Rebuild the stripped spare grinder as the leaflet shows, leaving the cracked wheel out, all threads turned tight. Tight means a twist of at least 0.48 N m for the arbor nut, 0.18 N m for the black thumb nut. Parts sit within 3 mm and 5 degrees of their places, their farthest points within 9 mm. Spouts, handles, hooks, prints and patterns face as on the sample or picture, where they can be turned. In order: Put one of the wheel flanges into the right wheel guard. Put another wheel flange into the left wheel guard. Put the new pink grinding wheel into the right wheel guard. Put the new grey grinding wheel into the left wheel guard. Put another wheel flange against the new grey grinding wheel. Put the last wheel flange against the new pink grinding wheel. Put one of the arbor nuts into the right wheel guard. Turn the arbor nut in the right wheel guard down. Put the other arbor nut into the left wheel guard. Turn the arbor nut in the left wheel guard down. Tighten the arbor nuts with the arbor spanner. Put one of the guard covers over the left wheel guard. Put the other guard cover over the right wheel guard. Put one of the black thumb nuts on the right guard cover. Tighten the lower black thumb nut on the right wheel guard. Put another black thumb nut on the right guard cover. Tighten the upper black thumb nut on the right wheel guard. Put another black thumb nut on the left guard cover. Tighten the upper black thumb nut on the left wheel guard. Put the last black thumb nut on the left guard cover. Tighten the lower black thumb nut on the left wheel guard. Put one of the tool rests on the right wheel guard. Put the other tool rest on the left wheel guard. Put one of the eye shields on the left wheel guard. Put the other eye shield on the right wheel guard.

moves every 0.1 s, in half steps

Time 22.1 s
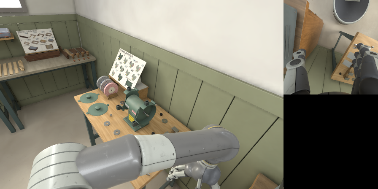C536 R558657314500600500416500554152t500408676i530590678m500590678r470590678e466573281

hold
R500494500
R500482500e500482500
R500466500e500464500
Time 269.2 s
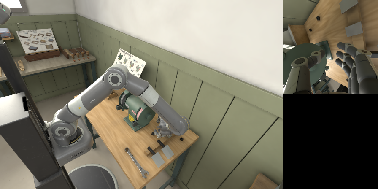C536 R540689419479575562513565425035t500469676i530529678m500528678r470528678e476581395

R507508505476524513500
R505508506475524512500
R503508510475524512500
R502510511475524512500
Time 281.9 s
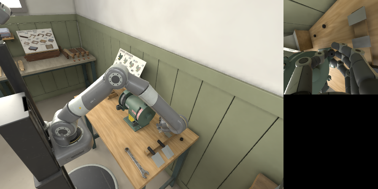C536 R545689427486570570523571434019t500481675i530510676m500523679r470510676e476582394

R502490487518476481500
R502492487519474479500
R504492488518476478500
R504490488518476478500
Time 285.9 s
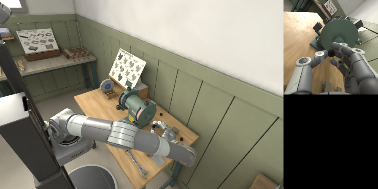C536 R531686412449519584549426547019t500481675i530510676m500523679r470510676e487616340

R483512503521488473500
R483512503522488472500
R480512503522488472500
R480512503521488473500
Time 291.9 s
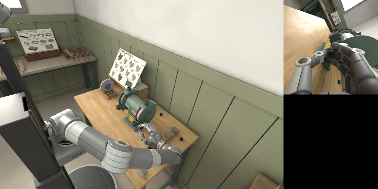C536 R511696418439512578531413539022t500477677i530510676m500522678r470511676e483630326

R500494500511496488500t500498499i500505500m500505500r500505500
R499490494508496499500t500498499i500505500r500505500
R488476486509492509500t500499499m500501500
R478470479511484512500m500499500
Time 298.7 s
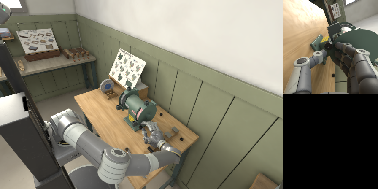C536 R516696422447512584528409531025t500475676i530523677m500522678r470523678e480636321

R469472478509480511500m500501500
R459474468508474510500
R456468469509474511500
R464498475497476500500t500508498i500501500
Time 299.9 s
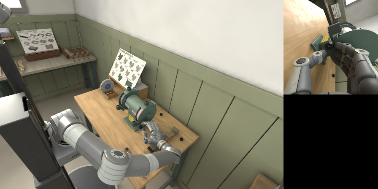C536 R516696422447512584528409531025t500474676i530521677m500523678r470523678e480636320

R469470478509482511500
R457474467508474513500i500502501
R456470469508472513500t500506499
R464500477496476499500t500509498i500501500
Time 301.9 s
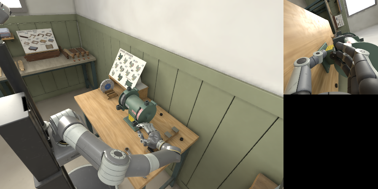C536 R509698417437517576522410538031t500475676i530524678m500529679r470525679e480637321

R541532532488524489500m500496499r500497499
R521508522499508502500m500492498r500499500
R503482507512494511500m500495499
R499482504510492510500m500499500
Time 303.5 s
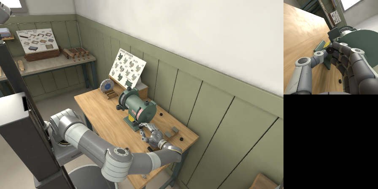C536 R513697421439512578537417542014t500477676i530512678m500515678r470510679e482638323

R498502499487502518500t500501500i500499500m500499500r500499500
R498502499482504522500t500512496i500495498m500493498r500495497
R497504498479504527500t500520492i500492496m500488496r500491495
R497502498478504528500t500518492m500490496r500492496
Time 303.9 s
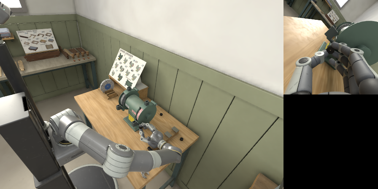C536 R512698420438512578552432552010t500481675i530510678m500514678r470503675e483635326

R497500498477504530500t500519492i500491496m500488496r500494497
R497500498477506530500t500521490i500489495m500487495r500496498
R498500496477506530500t500523489i500488495m500485494r500495498
R498498496475504529500t500526487i500488494m500483493r500495498
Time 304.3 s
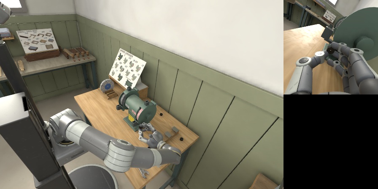C536 R512699420439512578567455559010t500481675i530508677m500515679r470497673e485631328

R498500496475504529500m500482492
R500500497482504522500t500525487i500490495m500481492
R501500498488502514500i500491496m500480492
R503500500490500510500
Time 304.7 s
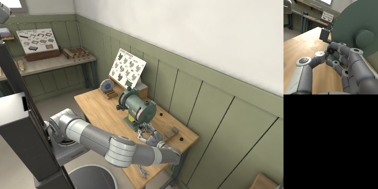C536 R511699419439512578573472562010t500482675i530507676m500516679r470495672e485628331

R503500500490502510500
R501500498490502510500
R500500500501500498500
R502500501m500478491
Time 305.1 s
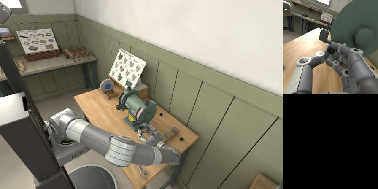C536 R511699419439511579575473561010t500483674i530507676m500516679r470495672e486628331

hold
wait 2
Rt500518492i500494497m500483493
R503498500t500506498i500498499m500494498
R504498498t500499500i500501500m500501500r500501500
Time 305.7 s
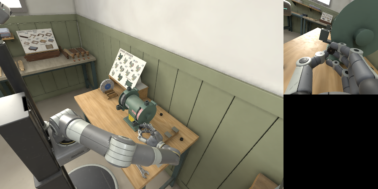C536 R511699419439511579574473561012t500482675i530507676m500517679r470495672e485628331

R506498495t500498500i500502500m500502500r500502500
R515494486t500497500i500504500m500503500r500504501
R526488477494500498500t500497499i500505500m500503499r500505500
R547484475486502492500t500488500i500519501m500510499r500519503
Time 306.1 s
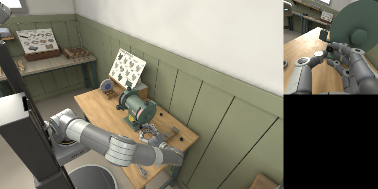C536 R515697416440515578574475562019t500478675i530511677m500520679r470499672e485627331

R565482477476504486500t500489500r500520503
R573482483471506482500t500493501r500522505
R574482488469506481500m500503500r500518504
R569484492468506483500
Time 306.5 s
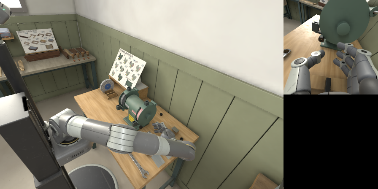C536 R532694412446539575574479564036t500469676i530528678m500529678r470523677e486617338

R565484494467508484500r500508501
R563486498468508483500
R560490501468508483500
R558494504467508484500
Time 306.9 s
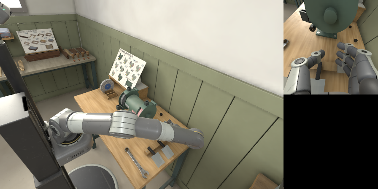C536 R546692411456562565576486564036t500469676i530528678m500529678r470528678e487609347

R557496503465506483500
R557500503465506483500
R557504506467508484500
R557508506468508483500
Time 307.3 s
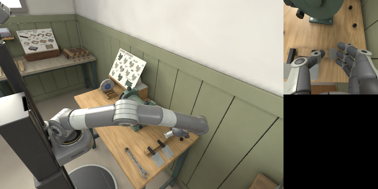C536 R559692412468581549578493563036t500469676i530528678m500529678r470529678e489604359

R556510507467506481500
R556512507467506481500
R557514509467508481500
R557516509468508483500
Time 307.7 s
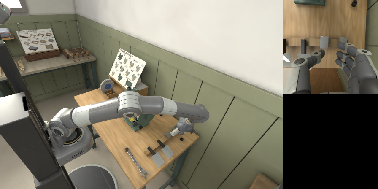C536 R572695413481594528580498560036t500469676i530528678m500529678r470529678e491603371

R558520511468506483500
R560532513467506481500
R556542515467506481500
R537546514474504484500
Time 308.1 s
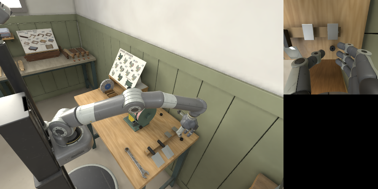C536 R584702416494600506583501556036t500469676i530528678m500529678r470529678e495609386

R515546510482502487500
R504530505490502490500
hold
hold
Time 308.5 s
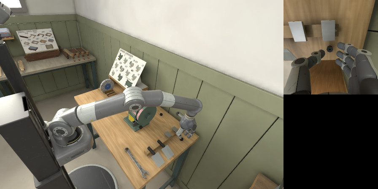C536 R586707417500600499583501555036t500469676i530528678m500529678r470529678e495610390

hold
hold
hold
R500500500500526500500
R498502499500548500500
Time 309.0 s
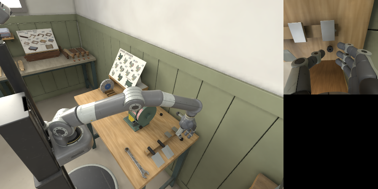C536 R586708416500600499588501548036t500469676i530528678m500529678r470529678e495610390

R497512500500534500500
R497524498500512500500e506510492
R500528497
R500526497
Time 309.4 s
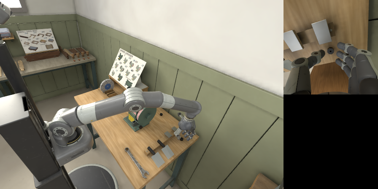C536 R585712416499600499594501534036t500469676i530528678m500529678r470529678e496611390

R499522502
R499518502
R500510500
hold
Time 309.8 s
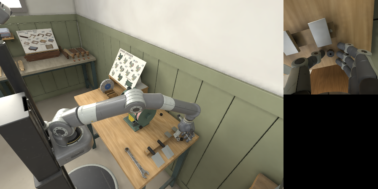C536 R585716416500600500594501534036t500469676i530528678m500529678r470529678e496613390

hold
Rt500504500i500497500m500495500r500496500
Rt500512500i500489500m500488500r500488500
R500500500
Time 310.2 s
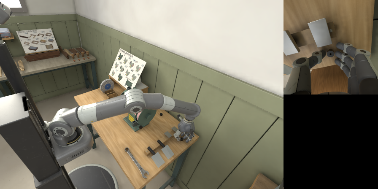C536 R585716416500600500594501534024t500475676i530523678m500522679r470523678e496613390

Rt500502499i500499500m500498499r500499500
Rt500505498i500499499m500498498r500500499
Rt500508496i500499498m500495497r500499498
Rt500510497i500496499m500493498r500496499
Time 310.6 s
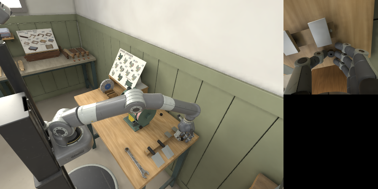C536 R585716416500600500594501534020t500479675i530520677m500522678r470520677e496613390

Rt500509497i500496499r500496499
Rm500492498
Ri500498500m500490497r500498500
Rm500489497r500498500
R500496500
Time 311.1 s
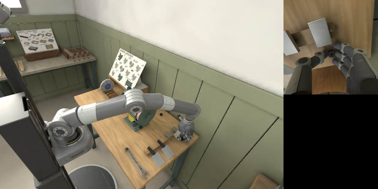C536 R585716416500600500594501534019t500481674i530516676m500523678r470516676e496613390

R500484500t500507498i500499500
R501468498502500501500
R503452495512502504500
R506444492524504504500i500499500m500488497r500499500
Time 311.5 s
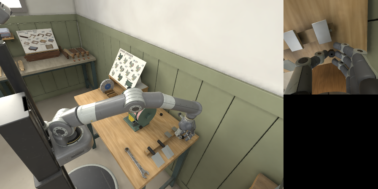C536 R585709416499600503594500534019t500481674i530516676m500523679r470515676e496611388

R494446491531504507500
R477450498536502508500
R468456507537500506500
R464460509537498506500i500499500m500487496
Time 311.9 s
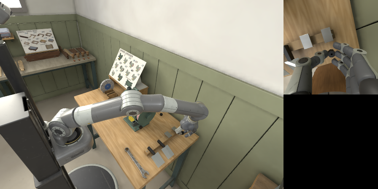C536 R582698416494596528595496532019t500481675i530515676m500523679r470515676e493605376

R464466509536496508500
R465470512536494508500
R465470515537492506500
R465470512535490505500
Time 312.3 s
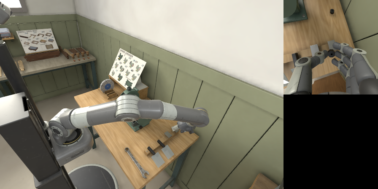C536 R574691419488585552594492534019t500481675i530514676m500523679r470514676e490603363

R465472512535488505500
R466474513535486505500
R469474513534486504500
R468474514533486506500
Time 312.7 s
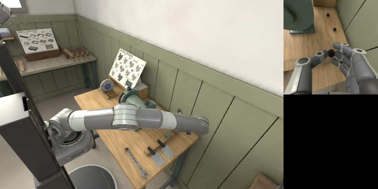C536 R566684423480568570590485541019t500481675i530514676m500523679r470514676e489606353

R467474516533484506500
R468476514533482506500
R469476513531482507500
R469474517531482507500
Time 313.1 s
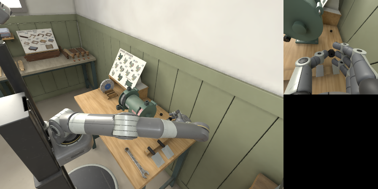C536 R559678426468549581585478547019t500481675i530514676m500523679r470514676e490613348

R467474519531480507500
R466474517530480509500
R466472517529480511500
R463470518528480512500
